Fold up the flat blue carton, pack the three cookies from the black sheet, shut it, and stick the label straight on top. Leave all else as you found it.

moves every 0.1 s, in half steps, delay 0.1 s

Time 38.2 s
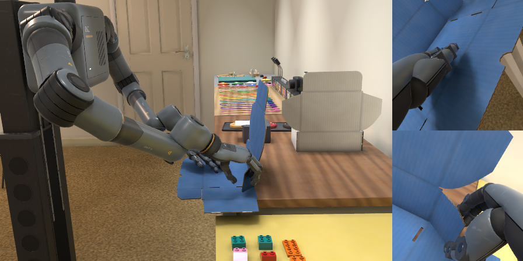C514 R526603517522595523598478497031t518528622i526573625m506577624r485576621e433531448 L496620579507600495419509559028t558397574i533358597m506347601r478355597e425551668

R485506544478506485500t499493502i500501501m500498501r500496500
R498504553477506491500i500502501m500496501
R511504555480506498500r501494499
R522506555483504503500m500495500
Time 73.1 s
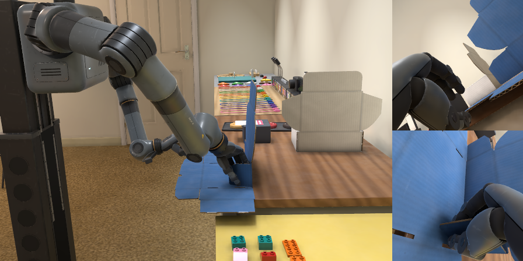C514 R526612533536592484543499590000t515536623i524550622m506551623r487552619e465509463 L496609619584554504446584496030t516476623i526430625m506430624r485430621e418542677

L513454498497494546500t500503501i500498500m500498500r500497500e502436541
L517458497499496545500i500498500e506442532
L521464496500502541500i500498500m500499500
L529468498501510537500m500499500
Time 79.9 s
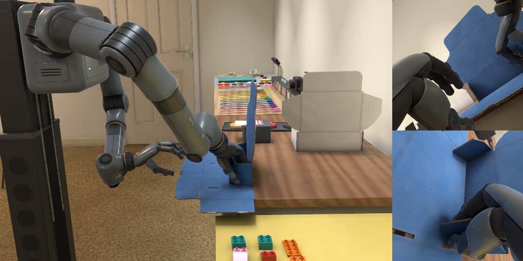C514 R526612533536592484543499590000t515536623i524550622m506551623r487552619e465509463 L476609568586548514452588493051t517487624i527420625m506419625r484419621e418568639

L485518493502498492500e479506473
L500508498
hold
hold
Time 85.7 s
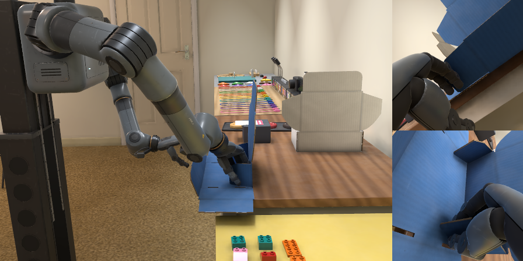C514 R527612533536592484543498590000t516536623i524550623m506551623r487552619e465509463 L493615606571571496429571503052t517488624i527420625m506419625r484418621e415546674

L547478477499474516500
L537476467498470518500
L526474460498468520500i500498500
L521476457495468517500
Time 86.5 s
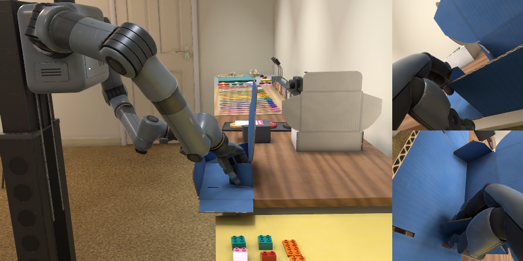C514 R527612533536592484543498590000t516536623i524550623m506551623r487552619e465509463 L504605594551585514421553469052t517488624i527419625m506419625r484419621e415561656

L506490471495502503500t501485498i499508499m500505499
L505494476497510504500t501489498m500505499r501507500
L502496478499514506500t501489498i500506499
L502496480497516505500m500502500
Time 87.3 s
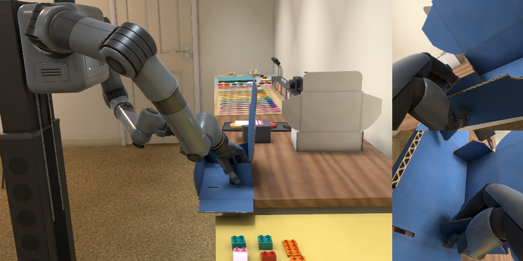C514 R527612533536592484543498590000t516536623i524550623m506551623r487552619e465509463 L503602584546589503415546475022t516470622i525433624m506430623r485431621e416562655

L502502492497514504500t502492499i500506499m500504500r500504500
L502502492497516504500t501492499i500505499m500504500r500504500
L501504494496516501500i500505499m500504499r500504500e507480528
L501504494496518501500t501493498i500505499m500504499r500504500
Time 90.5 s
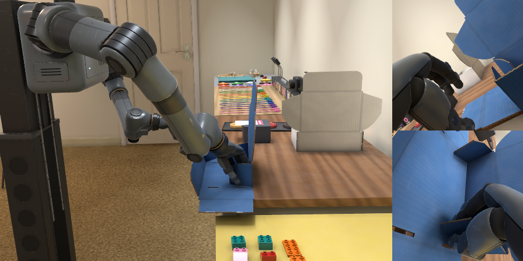C514 R527612533536592485543498590000t516536623i524550622m506551623r487552619e465509463 L494596608569572507428570493051t517487623i527419625m506420625r484419621e409543677

L500544531503496486500t500508500i501492500m500492500r499492500
L500546531503494484500t500502500i500498500m500498500r500498500
L500548531503494484500t500507500i501493500m500493500r499493500
L498550528501494486500t500503500i500498500m500497500r500498500
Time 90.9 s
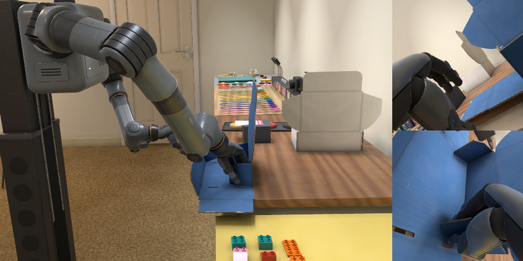C514 R527612533536592485543498590000t516536623i524550623m506551623r487552619e465509463 L493605615577563511438578492062t517493624i527414625m506414625r484414621e408546674

L498550528501494486500t500508500i501492500m500492500r499492500
L500546529503494486500t500503500i500498500m500498500r500497500
L501544527503496486500t500507500i501493500m500493500r499493500
L500538520502496488500t500506500i501495500r500495500
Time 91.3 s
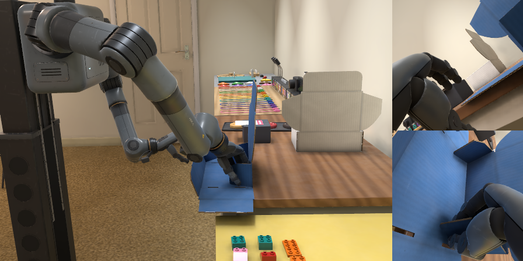C514 R527612533536592485543498590000t516536623i524550623m506551623r487552619e465509463 L492614621583555514446584490075t517499624i528408625m506407625r483407622e409550670

L504522511m500495500
Lt500502500
hold
L504502499
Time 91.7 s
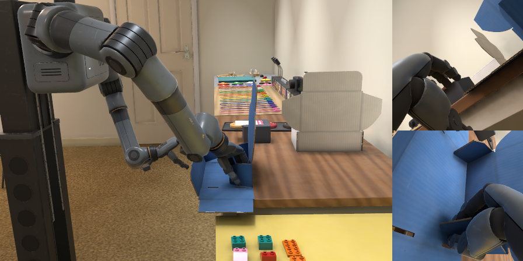C514 R527612533536592485543498590000t516536623i524550623m506551623r487552619e465509463 L491618624585550516451587490086t516505624i528403625m506402625r483403622e409553667

hold
hold
L505502497
hold
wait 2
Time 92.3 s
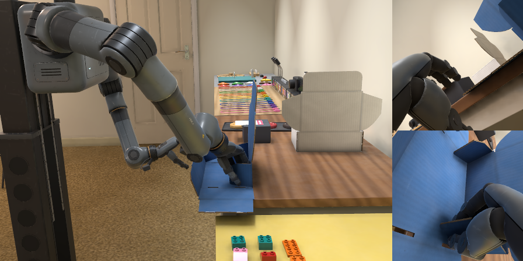C514 R527612533536592485543498590000t516536623i524550623m506551623r487552619e465509463 L491618624585550516451587490086t516505624i528403625m506402625r483403622e409553667

L513482486498502508500t500499500i500501500r500501499
L520460473499502516500t500494501i500503501m500501500r500504499
L524444464498502522500t500498500i500502500m500502500r500501500
L524438460497504524500t500496500i500504500m500504500r500505500
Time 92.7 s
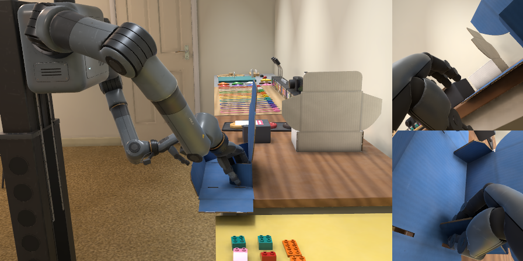C514 R527612533536592484543498590000t516536623i524550623m506551623r487552619e465509463 L494610619580558515443581490081t517501624i528405625m506403625r483405621e408549671

L525436458497504524500m500505500e505474525
L527434456495504524500t500497500i500504500m500505500r500505500e511480518
L529434455495504524500t500496500i500504500m500505500r500504500
L529436455497504524500i500504500m500505500r500505500
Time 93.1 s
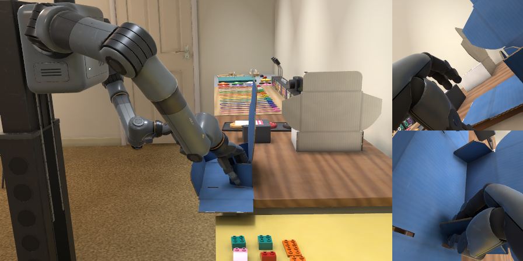C514 R527612533536592484543498590000t516536623i524550623m506551623r487552619e465509463 L497598611570570511431571489074t517499624i528409625m506408625r483409621e409545675

L532444451497506524500t500497500i500504500m500505500r500505500
L535456448497506524500t500497500i500504500m500505500r500505500
L540470443498506522500t500497500i500504500m500505500r500504500e538526475
L543482437498508520500t500494500i500504500m500505500r500505500e549532467
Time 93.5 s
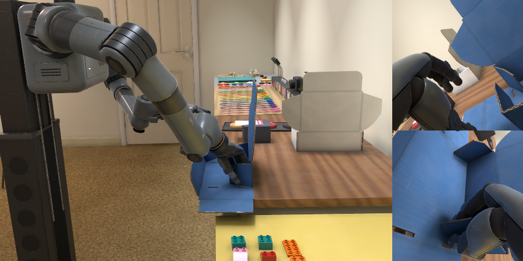C514 R527612533536592484543498590000t516536623i524550623m506551623r487552619e465509463 L502587600557582506419557491065t517495624i527414625m506414625r484415621e412546674

L546492434500508520500t500491500i500504500m500505500r500505500e553534458
L548498432500508520500t500495500i500504500m500505500r500505500e558534453
L551500429500510520500t500497500i500505500m500505500r500504500
L551502431498510518500t500497500i500505500m500505500r500505500
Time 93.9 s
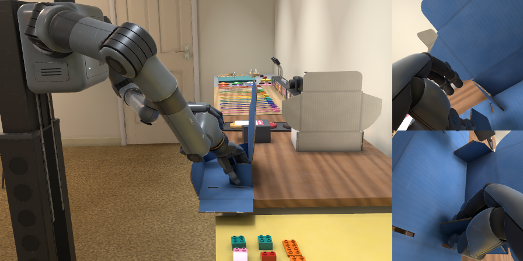C514 R527612533536592484543498590000t516536623i524550623m506551623r487552619e465509463 L511585586545589502411545496052t517488624i527419625m506420625r485421621e424553665

L547508436499510516500t500496500i500505500m500504500
L543522447499508514500i500504500
L536544464498506508500t500496500i500503500
L529562477499504504500t500498500m500502500e516504483
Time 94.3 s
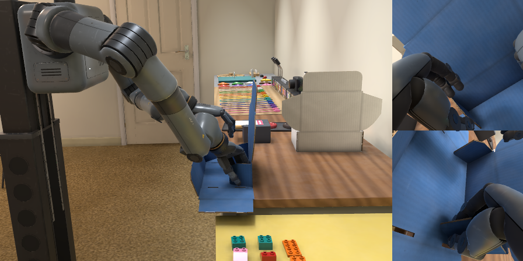C514 R527612533536592485543498590000t516536623i524550623m506551623r487552619e465509463 L519587573535594499406535502043t517484624i526424625m506425625r485425621e435558654

L525566487500504500500t500493499i500505499m500503499
L522560490500504500500t500498500i500501500m500501500
L514542503m500499500
L505524515i500498500
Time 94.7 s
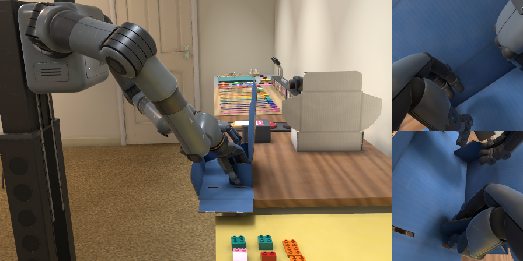C514 R527612533536592485543498590000t516536623i524550623m506551623r487552619e465509463 L523600571534594498406534505037t517480624i526427625m506426625r485425621e438559650

L498514528
L495508534
L497504526
L501500516
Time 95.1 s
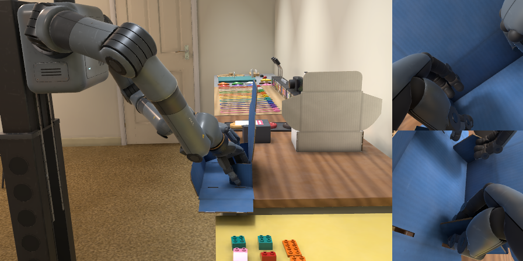C514 R527612533536592485543498590000t516536623i524550623m506551623r487553619e464509463 L521601576535594498406535505039t517481624i526426624m506425625r485424621e434558655

R499536494 L502484509500498500500
L501462504500496498500r500502500e504492509
L500438500501494496500e509492508
L498428500499494496500t500502500i500498500m500498500r500498500
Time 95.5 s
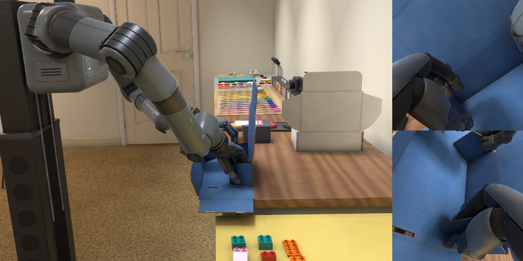C514 R527612533536592484543499590000t515536623i524550622m506551623r487552619e465509464 L520593577536593499407536503039t517481624i526426624m506425625r485426621e435556657

L487444514499494494500
L475470534502494490500t500502500i500498500m500498500r500498500
L463492552503492486500t500504500i500496500m500497500r500496500
L455504560501492484500t500502500i500498500m500498500r500498500
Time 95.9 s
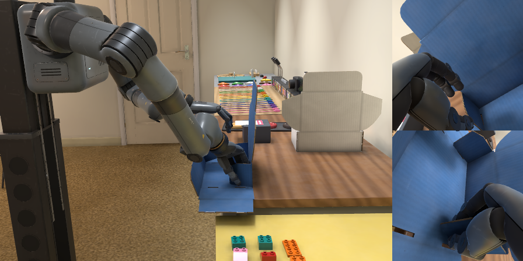C514 R527612533536592484543498590000t516536623i524550622m506551623r487552619e465509464 L514584584543590501410543499044t517483624i526423624m506423625r485423621e428555662

R498536491 L453508562501492484500t500505500i500495500m500495500r500495500e437470551
L453510562501492484500t500502500i500498500m500498500r500498500e442464547
L453512560501492484500t500506500i501494500m500494500r499494500e442462544
L455514560501492484500t500502500i500499500m500499500r500498500e445460538
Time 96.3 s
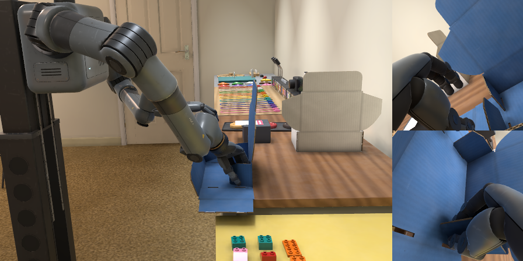C514 R527612533536592485543498590000t516536623i524550622m506551623r487552619e465509463 L503585598555584504417555494052t517487624i527419625m506419625r484419621e415547673

L462524556502492482500t500507500i501494500m500494500r499494500e455464530
L469536553502492480500t500502500i500498500m500498500r500498500e465474520
L478552547502494480500t500507500i501493500m500493500r499493500e476490507
L485564542504494478500t500503500i500498500m500497500r500498500e486504497
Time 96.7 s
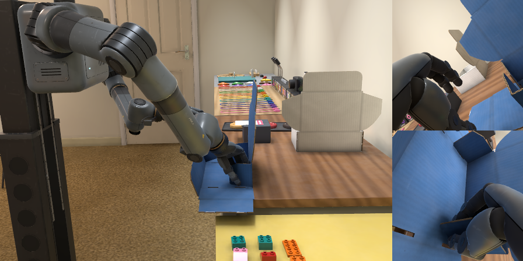C514 R527612533536592484543498590000t516536623i524550622m506551623r487552619e465509463 L496590609565576508425565490061t517492624i527415625m506415625r484414621e408542677

L490574539505494476500t500507500i501493500m500493500r499493500
L493578535505496476500t500503500i500497500m500497500r500498500
L493578535505496476500t500507500i501493500m500493500r499493500
L495576536503496476500t500504500i500497500m500497500r500497500
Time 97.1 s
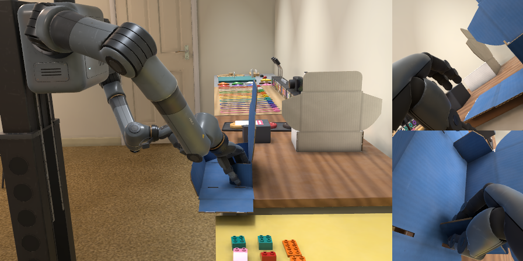C514 R527612533536592485543498590000t516536623i524550623m506551623r487552619e465509463 L493605617577562513438578490073t516498624i528409625m506408625r483409621e406545675

L496568530502496480500t500506500i501495500m500494500r499494500
L497556524503496484500
L499534514i500497500
hold
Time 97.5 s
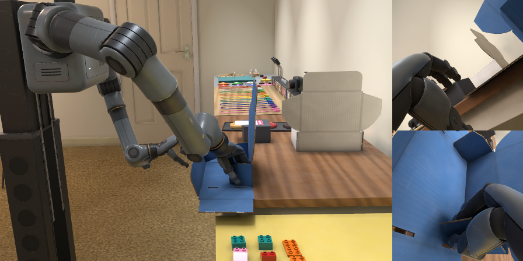C514 R527612533536592485543498590000t516536623i524550623m506551623r487552619e465509463 L491618624585550516451587490085t516505624i528403625m506402625r483402621e407553667

hold
L506502499
hold
hold
L514526501504496491500
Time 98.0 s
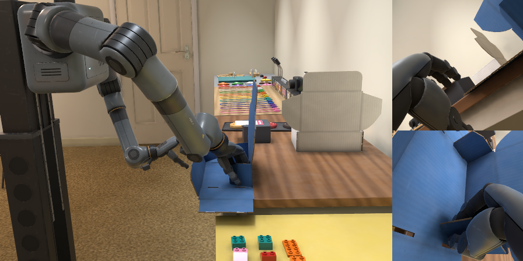C514 R527612533536592485543498590000t516536623i524550623m506551623r487552619e465509463 L491618624585550516451587490086t516505624i528402625m506402625r483402621e407553667

L520550502506490481500
L523562498507488477500
L524564501507486475500
L527558499506488479500
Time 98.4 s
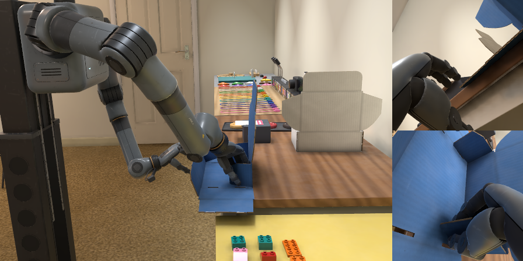C514 R527612533536592485543498590000t516536623i524550623m506551623r487553619e465509463 L494625625589539523463592490086t516505624i528402625m506402625r483402621e411561656

L527550499505490483500
L533536500504492491500
L545518499503496496500
L547504499
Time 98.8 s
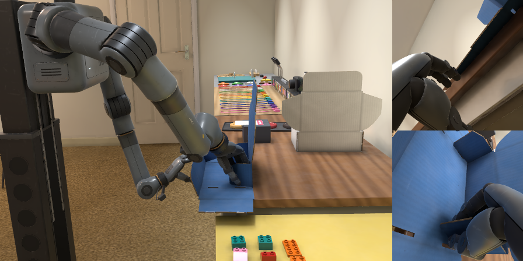C514 R527612533536592485543498590000t516536623i524550623m506551623r487553619e465509463 L500635625592524531478597492086t516505624i528402625m506402625r483402621e425569629

L535494499
L520480500
L510460500
L506442499
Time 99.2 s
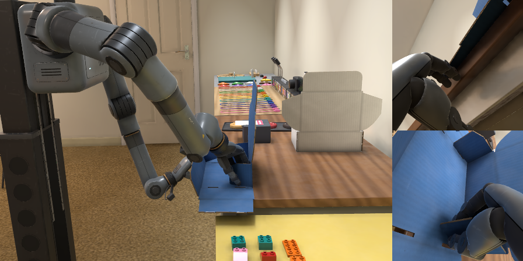C514 R527612533536592485543498590000t516536623i524550623m506551623r487553619e465509463 L506631624592524532478597492086t516505624i528403625m506402625r483402621e424568636

L507426497499502504500
L505420493498506510500
L501418484495512515500
L499422473494520519500
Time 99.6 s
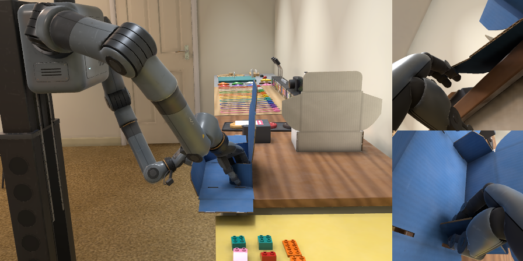C514 R527612533536592485543498590000t516536623i524550622m506551623r487552619e465509463 L506617624591527530474596491085t516505624i528403625m506402625r483402621e418563652

L497428463491528525500i500498500
L499434455491532527500
L499442445491532527500
L501448435493530525500r500501500
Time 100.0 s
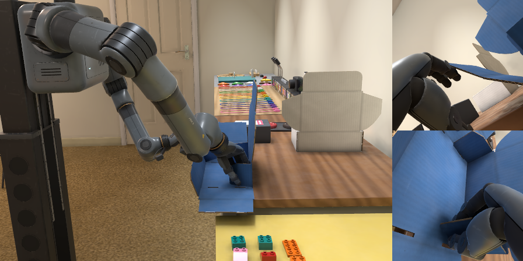C514 R527612533536592484543498590000t516536623i524550622m506551623r487552619e465509463 L504600615588547508453588494086t516505624i528402625m506402625r483402621e413548673

L504458427495526524500t501495501i500502500m500501500
L507468426496518520500t501490502i500505501m500503500r500502500e515492507
L507480434495506515500t501485502i500508501m500504500
L508490449496500509500t500487501i500507501m500504500
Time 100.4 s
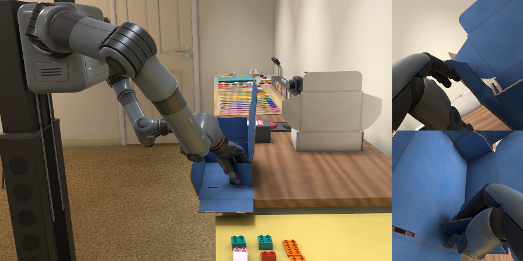C514 R527612533536592484543498590000t516536623i524550622m506551623r487552619e465509463 L503592600579561492439579499077t517498625i528406626m506404625r483403621e415546674

L507498475t500491500i500505500m500503500
Lm500503500
L506504499t500514498i501493499m500497500
Li501491498m500497500
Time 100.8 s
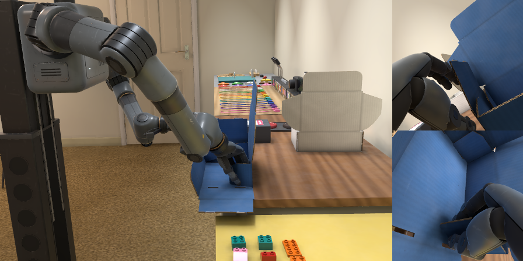C514 R527612533536592484543498590000t516536623i524550622m506551623r487552619e465509463 L503591595578562492437578497061t517487626i527411626m506407625r483404621e415547673

L505504493500494498500t500516498i501488498m500494500r500497500
L505506485499482494500i501491498
L507506477498478491500i501493499
L507504477499482494500
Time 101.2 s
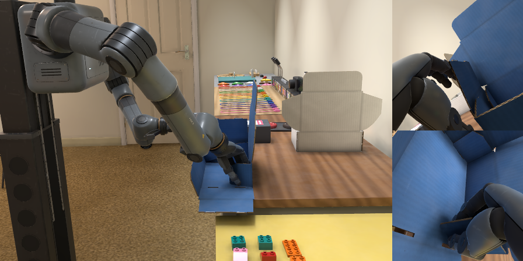C514 R527612533536592484543499590000t516536623i524550622m506551623r487552619e465509463 L503591594580561496439579493087t517504624i528400624m506402625r483402621e415551669

L507502483501488496500t500499500i500503501r500502500
L511502488502496500500t500493501i499508502m500502500r501506500
L514500491504504501500i499508502
L515502489504508499500
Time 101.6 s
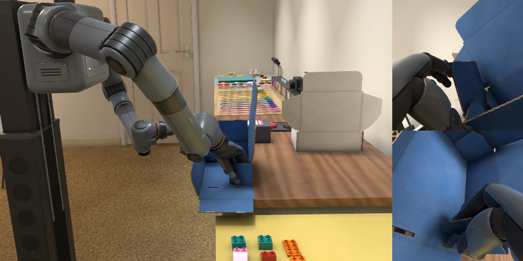C514 R527612533536592484543498590000t516536623i524550623m506551623r487553619e465509463 L504591590582558504443581488085t517503624i528402625m506402625r483405621e415557663

L515504487503512496500t500495501i500503500
L516506483501518494500i500502500m500501500r500501500
L515508478501524494500
L511510476500530498500
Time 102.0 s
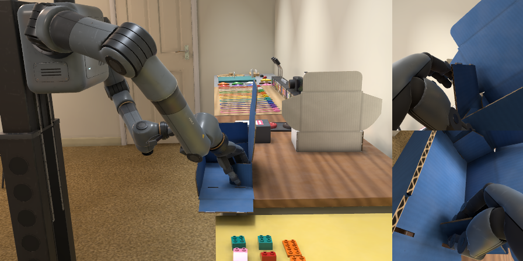C514 R527612533536592484543499590000t516536623i524550622m506551623r487552619e465509463 L506591588584554496446584495077t516499625i528407626m506403625r483407621e418555665

L509510477501534504500r500501500
L508510481502536509500i500501500
L509510484502536511500
L509510487504534513500
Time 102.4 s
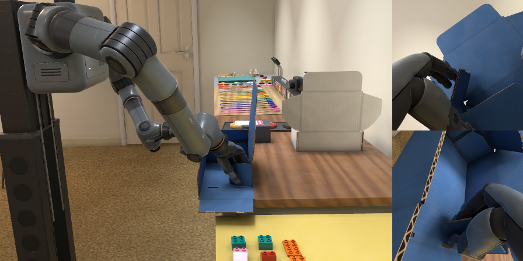C514 R527612533536592484543498590000t515536623i524550622m506551623r487553619e465509463 L506592583580556479444583507077t516498625i528406626m506404625r483408621e423550670

L509510487505534515500
L509512487505534515500
L508512489507532516500
L508512489511530516500
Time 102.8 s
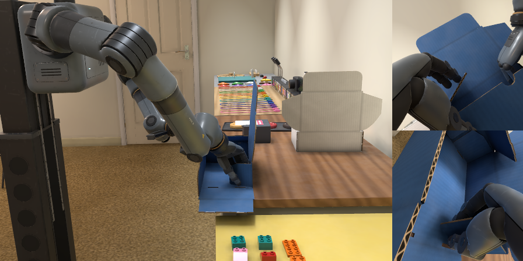C514 R527612533536592484543499590000t515536623i524550623m506551623r487553619e465509463 L506594580565565460441576526076t516498625i528406625m506404625r483408621e431538677

L508512489515526519500
R499536494 L510512490516524520500
L508510491511516515500
L507506497
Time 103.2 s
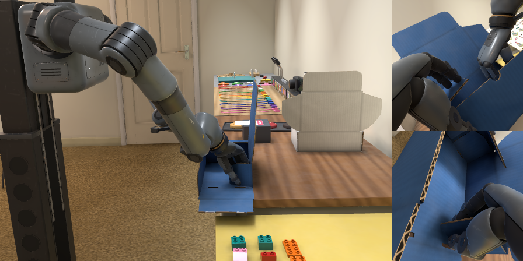C514 R527612533536592484543499590000t515536623i524550622m506551623r487553619e465509464 L506596578550575457439566543076t516498625i528406625m506404625r483408621e436533679

Lt500499500
hold
L507504497502502502500
L509506496503504505500
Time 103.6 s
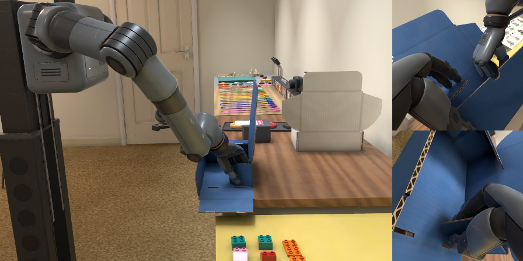C514 R527612533536592484543499590000t515536623i524550622m506551623r487553619e465509464 L506596578547577457438564546076t517497625i528406625m506404625r483408621e437532679

L511510494511506508500m500501500
L512514492519510516500
L513514488525510519500e523490496
L511512488527506520500e546474493
